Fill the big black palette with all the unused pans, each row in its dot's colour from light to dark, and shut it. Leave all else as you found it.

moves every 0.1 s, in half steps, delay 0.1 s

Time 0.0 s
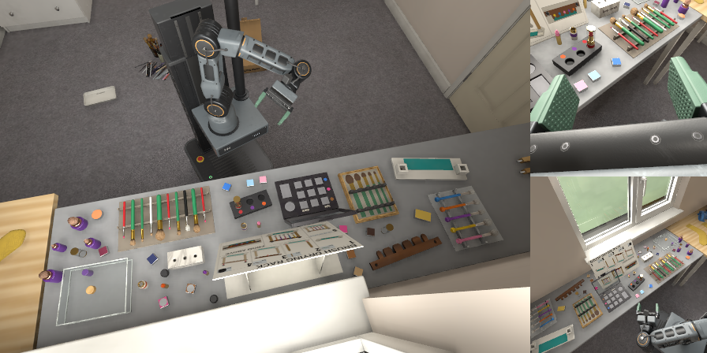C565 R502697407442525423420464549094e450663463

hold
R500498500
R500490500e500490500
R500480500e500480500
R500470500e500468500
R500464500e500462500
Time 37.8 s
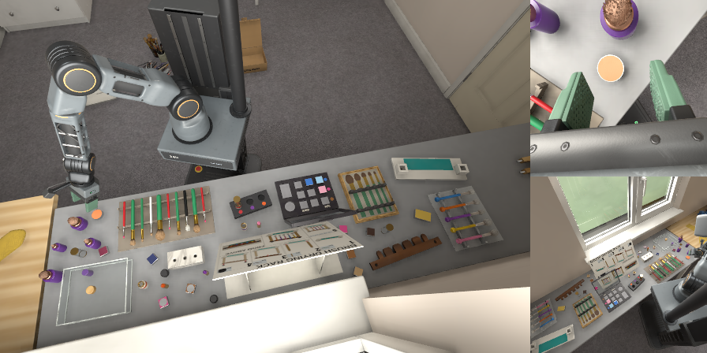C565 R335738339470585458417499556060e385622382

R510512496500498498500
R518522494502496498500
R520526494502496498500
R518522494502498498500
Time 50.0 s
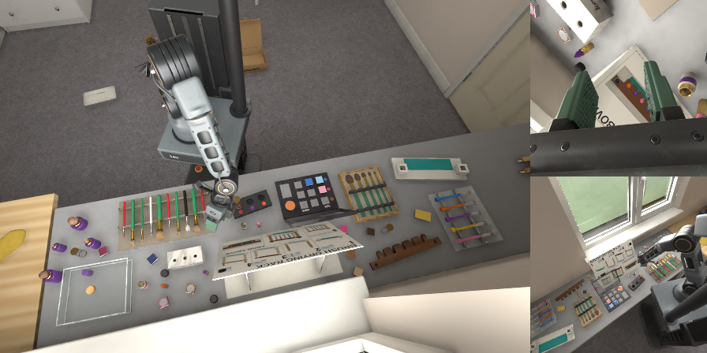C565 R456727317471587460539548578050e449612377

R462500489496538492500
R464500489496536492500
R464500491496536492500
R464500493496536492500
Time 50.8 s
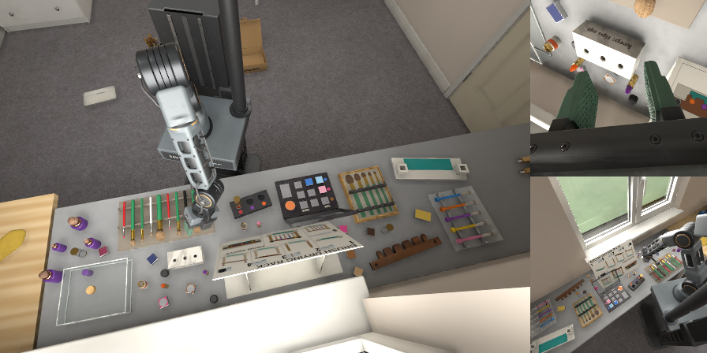C565 R440727313464589472579545542050e443613373

R480500494496522496500
R492500498
hold
hold
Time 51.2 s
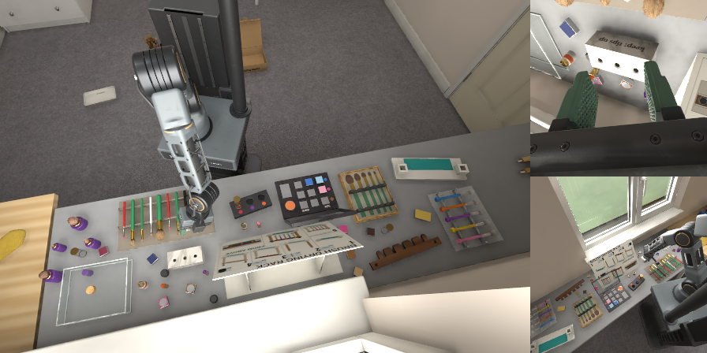C565 R436727312463589475585544530050e441613372

R486500496498514496500
R472500495496530494500
R464502491494538492500
R462502491494538492500
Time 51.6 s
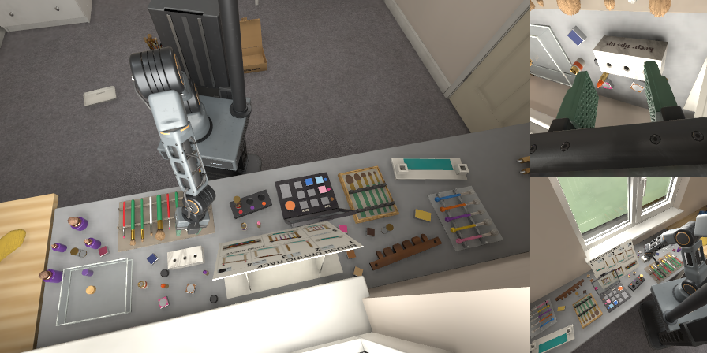C565 R432727311462590479589542516050e440614371

R462502491494536494500
R462502491494536494500
R462502491494536494500
R460502493494538494500
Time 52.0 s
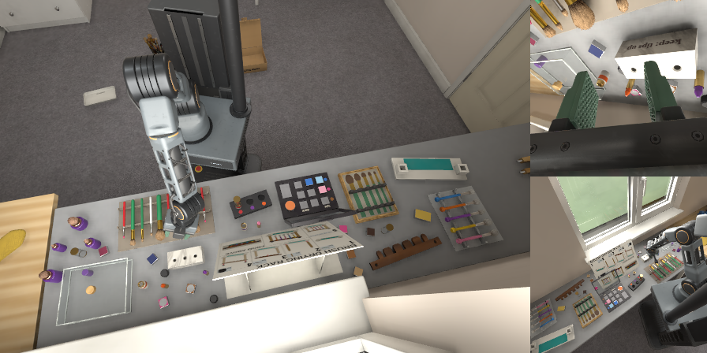C565 R424728309462591485592537490050e436615368

R462502493492538494500
R464502491492536494500
R464502491492536494500
R462504493494536494500
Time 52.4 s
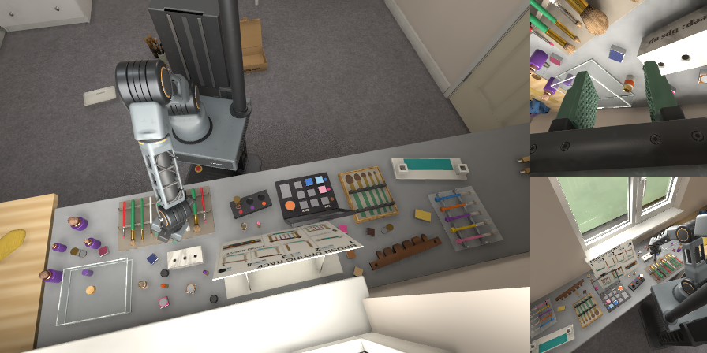C565 R416728307462592490587532463050e433616366

R462504493494536494500
R464502493492536494500
R464504493492536494500
R464504493492538494500
